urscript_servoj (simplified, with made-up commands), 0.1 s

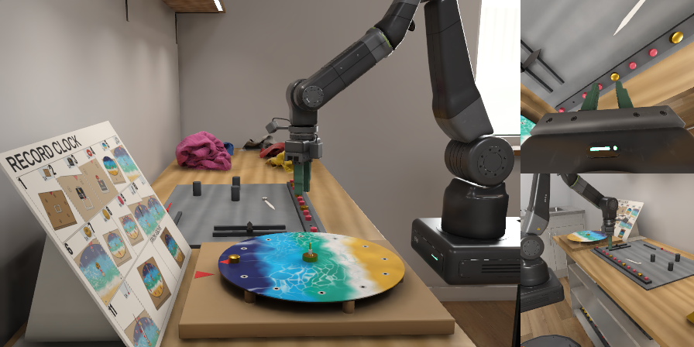R joints -6 27 99 0 53 36, 477 -21 79, 0 1 -100, -50 -87 -1, 30. Torso joints 413. Base. Camera 607 1141 344, -2 -98 -19, -100 3 0
servoj([-0.1027, 0.4750, 1.7365, 0.0086, 0.9243, 0.6198])
rq_move(184)
set_torso([0.413])
set_base([0.000, 0.000, 0.0000])

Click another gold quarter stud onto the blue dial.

servoj([-0.0683, 0.4895, 1.7632, 0.0001, 0.8858, 0.5903])
set_base([0.000, 0.000, 0.0001])
